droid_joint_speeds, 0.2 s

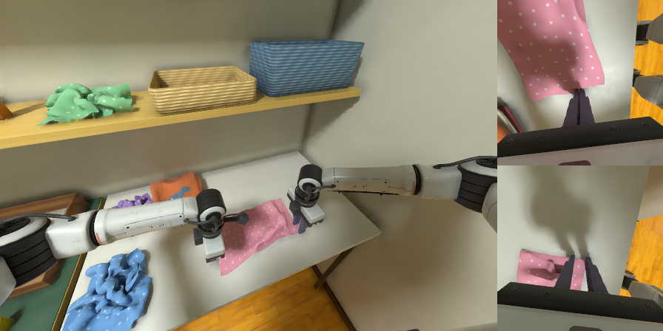R joints 76 50 -102 102 -108 74 138, 435 -269 806, 2 -9 -100, -99 -15 0, 26. L joints 69 16 -95 94 -111 89 -1, 395 55 805, -1 13 -99, -99 -14 0, 2. Torso joints 399. Base. Head -12 40. Camera 152 -17 1378, 75 -16 -64, -21 -98 0

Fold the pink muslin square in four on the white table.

[-0.02, -0.02, 0.00, -0.03, -0.02, -0.02, 0.00, 0.87, 0.00, 0.00, 0.00, 0.00, 0.00, 0.00, 0.00, 0.97, 0.000, 0.000, 0.000, 0.00, 0.00, 0.00]
